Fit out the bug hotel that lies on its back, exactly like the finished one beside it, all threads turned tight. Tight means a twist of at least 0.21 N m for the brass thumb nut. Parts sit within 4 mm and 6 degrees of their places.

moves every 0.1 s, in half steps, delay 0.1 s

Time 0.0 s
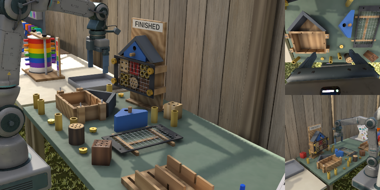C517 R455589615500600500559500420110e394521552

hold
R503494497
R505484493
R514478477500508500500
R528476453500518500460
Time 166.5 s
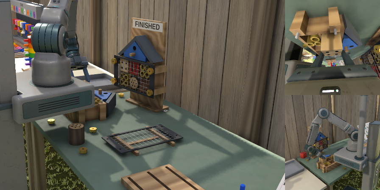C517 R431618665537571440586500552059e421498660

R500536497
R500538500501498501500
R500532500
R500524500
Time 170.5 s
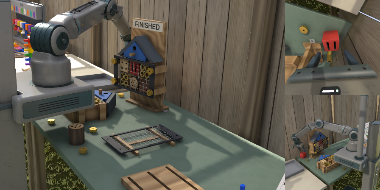C517 R502624725533591474562500578078e458530665

hold
hold
hold
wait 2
R499506496
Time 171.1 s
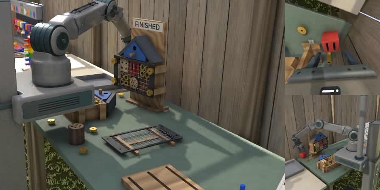C517 R502625725533591474562500579078e458531666

R496516493
R497526494
R499532496500498500500
R500526497
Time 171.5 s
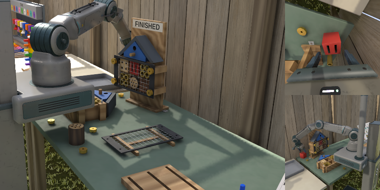C517 R501629724533591474562500579078e458532666

R500516500
R501508501
hold
hold
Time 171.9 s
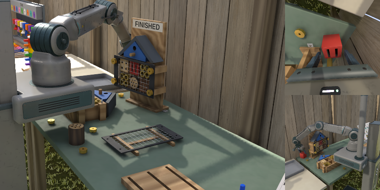C517 R501633724533591474561500579078e458535667

R499500499500500500473
hold
R500500500
hold
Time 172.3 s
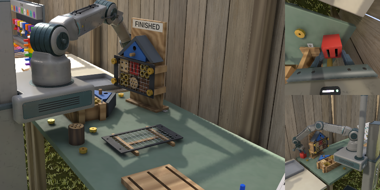C517 R501633724533591474561500579059e458535667

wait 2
R500488500
R500474500
R497452500
R490432501500502500500
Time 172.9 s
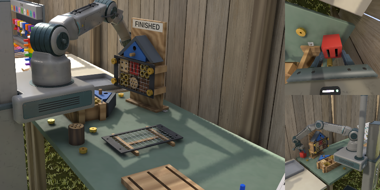C517 R501629724533591474561500579059e458533666

R469416501500510500500
R448414499500518500500
R431424495500526500500
R420440489499534501500
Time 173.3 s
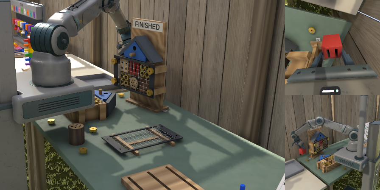C517 R493612723531591472568499573059e455522664

R420456483499538501500
R423466478500538500500
R428474474500538500500
R431480468500538500500
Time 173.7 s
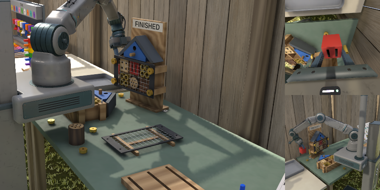C517 R476603720523591464585499552059e448513663

R435486467499538501500
R440488463499536501500
R443490460500536500500
R444490459500538500500
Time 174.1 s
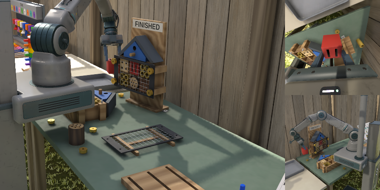C517 R463600712512590459596500527059e444506661

R447492456501538501500
R451494455501538501500
R454494452499538501500
R457496450499538501500
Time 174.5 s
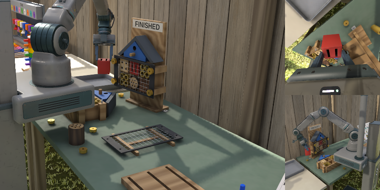C517 R451599703500591458600500499059e442498656

R460498447500538500500
R462498446500538500500
R465498443500536500500
R469498442500536500500
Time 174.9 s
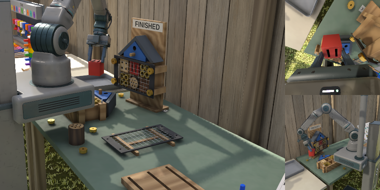C517 R443598691488591460596499471059e440490649

R473500441499536501500
R478500437500538503500
R482502435500538500500
R485502433500538500500
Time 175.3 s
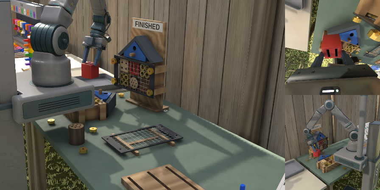C517 R437599678477591465584500446059e440482641

R488504430500536500500
R495508429500536500500
R501510426500536500500
R508514428500532500500
